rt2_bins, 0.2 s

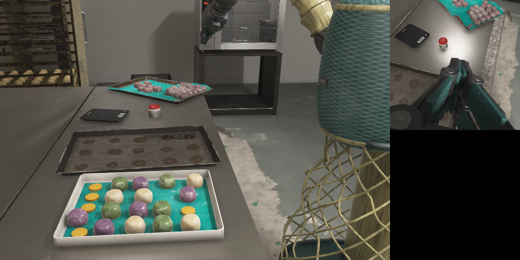R 600 -228 452, 23 -70 -68, -97 -12 -21, 0. Base. Camera 781 1172 614, -10 -93 -37, -99 10 1

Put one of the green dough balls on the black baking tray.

0 127 128 129 128 128 128 255 152 129 151
